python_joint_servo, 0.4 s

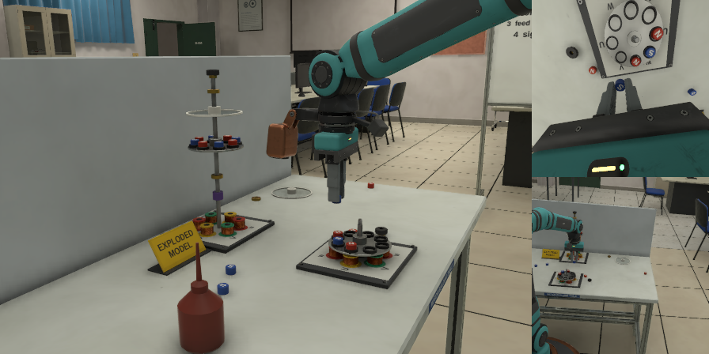R joints 16 -9 121 0 68 -20, 526 -131 107, 0 -1 -100, -8 100 -1, 17. Camera 152 695 358, 53 -82 -23, -84 -54 -2
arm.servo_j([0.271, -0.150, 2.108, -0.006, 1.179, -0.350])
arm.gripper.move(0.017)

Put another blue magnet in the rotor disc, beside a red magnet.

arm.servo_j([0.194, -0.302, 2.261, 0.000, 1.181, -0.598])
arm.gripper.move(0.010)
